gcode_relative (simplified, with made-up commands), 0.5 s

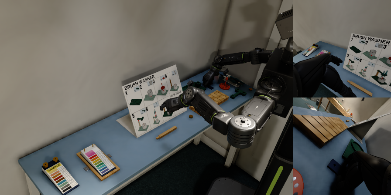R 492 -410 0, 0 0 -100, 29 96 0, 16, tips 14 19 91, 14 59 92, 5 37 62, -8 33 55, -18 33 50. L 461 302 270, 17 -56 -81, -84 -51 18, 81, tips 12 11 103, 20 -89 104, 5 -90 106, -8 -34 55, -18 -33 50. Base. Camera 28 1417 1157, 38 -72 -58, -86 -51 8

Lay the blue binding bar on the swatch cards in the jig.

T1 G91 G1 X0.1 Y0.3 Z-0.8 A0.0 B0.0 C0.0 S11.8
T1 M100 (thumb) -0.1 2.4 -1.8
T1 M100 (index) 1.1 -4.3 -1.6
T1 M100 (middle) 0.0 0.3 -1.3
T1 M100 (ring) 0.0 1.0 -1.0
